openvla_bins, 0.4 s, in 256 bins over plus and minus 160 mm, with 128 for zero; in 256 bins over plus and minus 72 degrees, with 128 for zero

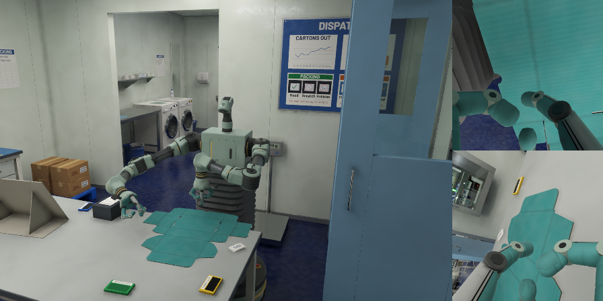R -400 298 1566, 68 52 -53, -26 84 48, 10, tips 0 0 147, 16 9 108, -17 9 108. L -130 284 1799, -1 96 27, 8 27 -96, 9, tips 0 0 146, 16 -9 108, -16 -9 108. Base. Camera 1619, 1 -97 -26

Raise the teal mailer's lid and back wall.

128 128 128 128 128 128 42 128 151 118 127 131 165 127 129 166 128 128 128 128 128 128 17 128 128 128 128 128 128 128 128 128 128 128 128
